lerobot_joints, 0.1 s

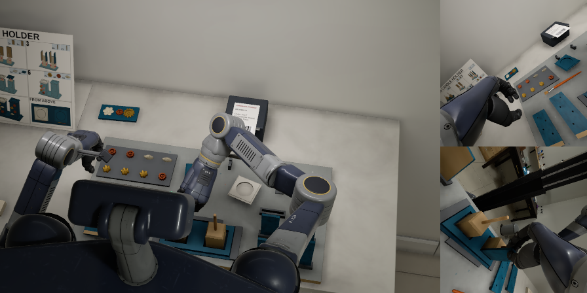R joints 11 72 -88 55 121 -95 -148, 427 27 142, -7 49 -87, -100 -5 5, 0, tips 15 38 124, 25 54 125, 6 53 125, -10 42 56, -20 38 54. L joints 64 42 -59 118 35 -96 19, 460 273 225, 0 -1 -100, -100 0 0, 22, tips 15 -28 125, 23 -65 125, 6 -65 125, -10 -40 67, -21 -39 60. Torso joints 638. Base. Camera -419 -241 1621, 57 12 -81, 18 -98 -2
{"right_j1.pos": 10.7, "right_j2.pos": 71.9, "right_j3.pos": -88.1, "right_j4.pos": 55.1, "right_j5.pos": 120.5, "right_j6.pos": -95.5, "right_j7.pos": -148.1, "right_grip.pos": 0, "right_thumb_x.pos": 15.2, "right_thumb_y.pos": 38.3, "right_thumb_z.pos": 123.8, "right_index_x.pos": 24.7, "right_index_y.pos": 53.6, "right_index_z.pos": 125.1, "right_middle_x.pos": 5.9, "right_middle_y.pos": 53.3, "right_middle_z.pos": 125.3, "right_ring_x.pos": -10.4, "right_ring_y.pos": 42.2, "right_ring_z.pos": 56.2, "right_little_x.pos": -20.4, "right_little_y.pos": 37.8, "right_little_z.pos": 54.0, "left_j1.pos": 64.0, "left_j2.pos": 42.2, "left_j3.pos": -59.2, "left_j4.pos": 117.6, "left_j5.pos": 35.1, "left_j6.pos": -95.7, "left_j7.pos": 18.7, "left_grip.pos": 23, "left_thumb_x.pos": 14.8, "left_thumb_y.pos": -28.3, "left_thumb_z.pos": 124.6, "left_index_x.pos": 23.4, "left_index_y.pos": -65.2, "left_index_z.pos": 125.1, "left_middle_x.pos": 5.8, "left_middle_y.pos": -65.1, "left_middle_z.pos": 125.3, "left_ring_x.pos": -9.9, "left_ring_y.pos": -40.0, "left_ring_z.pos": 66.5, "left_little_x.pos": -21.4, "left_little_y.pos": -39.1, "left_little_z.pos": 60.0, "t1.pos": 638.0, "forward.pos": 0.0, "left.pos": 0.0, "turn_left.pos": 0.0}

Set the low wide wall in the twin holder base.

{"right_j1.pos": 10.8, "right_j2.pos": 71.6, "right_j3.pos": -88.1, "right_j4.pos": 54.9, "right_j5.pos": 120.3, "right_j6.pos": -95.5, "right_j7.pos": -148.5, "right_grip.pos": 0, "right_thumb_x.pos": 18.1, "right_thumb_y.pos": 64.6, "right_thumb_z.pos": 111.3, "right_index_x.pos": 20.9, "right_index_y.pos": 40.7, "right_index_z.pos": 119.2, "right_middle_x.pos": 5.4, "right_middle_y.pos": 40.3, "right_middle_z.pos": 118.3, "right_ring_x.pos": -10.6, "right_ring_y.pos": 42.5, "right_ring_z.pos": 55.5, "right_little_x.pos": -19.4, "right_little_y.pos": 37.8, "right_little_z.pos": 54.4, "left_j1.pos": 64.0, "left_j2.pos": 42.2, "left_j3.pos": -59.2, "left_j4.pos": 117.7, "left_j5.pos": 35.1, "left_j6.pos": -95.8, "left_j7.pos": 18.7, "left_grip.pos": 23, "left_thumb_x.pos": 14.6, "left_thumb_y.pos": -28.0, "left_thumb_z.pos": 124.6, "left_index_x.pos": 23.4, "left_index_y.pos": -65.2, "left_index_z.pos": 125.1, "left_middle_x.pos": 5.8, "left_middle_y.pos": -65.2, "left_middle_z.pos": 125.4, "left_ring_x.pos": -9.9, "left_ring_y.pos": -40.1, "left_ring_z.pos": 66.6, "left_little_x.pos": -21.2, "left_little_y.pos": -39.1, "left_little_z.pos": 60.1, "t1.pos": 638.0, "forward.pos": -0.2, "left.pos": -0.1, "turn_left.pos": 0.0}
